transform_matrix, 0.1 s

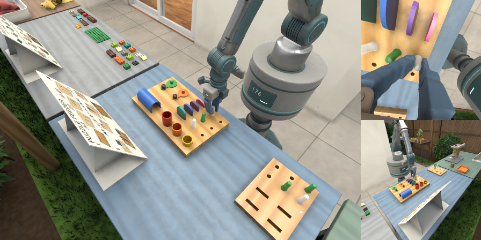R 440 -60 66, -4 2 -100, -100 -1 4, 15. Base. Camera 948 294 729, -42 -47 -78, -76 65 1
matrix: 0.010 -0.999 -0.035 0.440 -1.000 -0.010 0.016 -0.060 -0.017 0.035 -0.999 0.066; gripper: 0.015
base: 0.000 0.000 0.000

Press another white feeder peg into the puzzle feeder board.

matrix: 0.009 -0.999 -0.042 0.439 -1.000 -0.009 0.015 -0.060 -0.015 0.042 -0.999 0.057; gripper: 0.008
